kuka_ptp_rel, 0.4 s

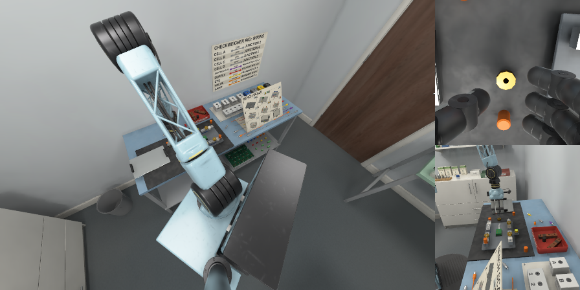R joints 18 43 -11 123 29 16 64, 521 -249 91, 0 -1 -100, -48 -88 1, 38, tips 0 -31 175, 30 29 178, 0 30 178, -30 29 178. Torso joints 627. Base. Camera -24 142 968, 28 -50 -82, -87 -50 0

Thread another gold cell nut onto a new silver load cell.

PTP_REL {A1 -0.21, A2 0.11, A3 0.13, A4 0.20, A5 0.06, A6 -0.59, A7 -0.10}
